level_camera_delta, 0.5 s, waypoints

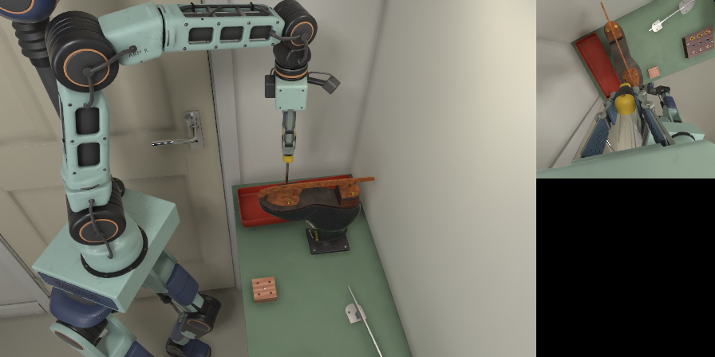R 45 697 709, 0 100 0, 0 0 -100, 32. Base. Camera 1891, 0 76 65, 100 0 0

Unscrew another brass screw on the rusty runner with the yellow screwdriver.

R501502499500373500468 B500500500
